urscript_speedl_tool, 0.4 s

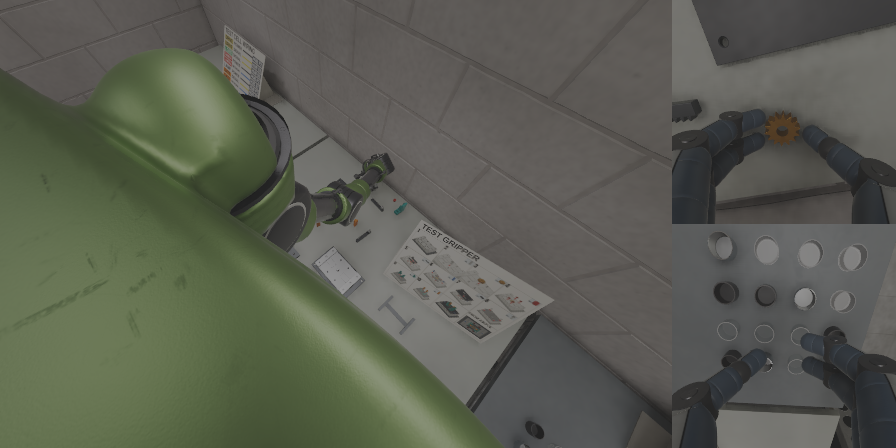R 618 747 -434, 0 100 0, -63 0 -78, 30, tips 0 -24 146, 12 23 146, -12 23 146. L 154 914 653, 0 100 1, -41 0 91, 32, tips 0 25 146, 12 -24 147, -12 -24 146. Base. Camera 930, 0 90 43, 100 0 0

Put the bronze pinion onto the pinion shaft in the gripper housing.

speedl(in_tool([0.000, 0.000, 0.000, 0.00, 0.00, 0.00]), a=5) # right
rq_move(193) # right
set_thumb([0.000, 0.000, 0.000]) # right
set_index([0.000, 0.000, 0.000]) # right
set_middle([0.000, 0.000, 0.000]) # right
speedl(in_tool([0.000, 0.000, 0.000, 0.00, 0.00, 0.00]), a=5) # left
rq_move(235) # left
set_thumb([0.000, -0.015, 0.000]) # left
set_index([0.000, 0.017, 0.000]) # left
set_middle([0.000, 0.016, 0.000]) # left
set_base([0.000, 0.000, 0.000])
